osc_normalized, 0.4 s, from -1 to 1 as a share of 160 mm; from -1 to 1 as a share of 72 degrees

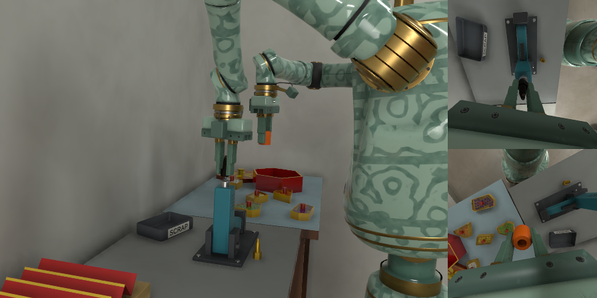R 405 -107 1024, 0 0 -100, 0 100 0, 32. L 408 135 971, 1 0 -100, -100 8 -1, 17. Base. Camera 17 918 1140, 45 -88 -14, -89 -45 3

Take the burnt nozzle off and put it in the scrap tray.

[0.000, 0.000, 0.000, 0.000, 0.000, 0.000, 0.59, 0.399, -0.109, -0.187, 0.005, -0.044, -0.289, 0.99, 0.000, 0.000, 0.000]
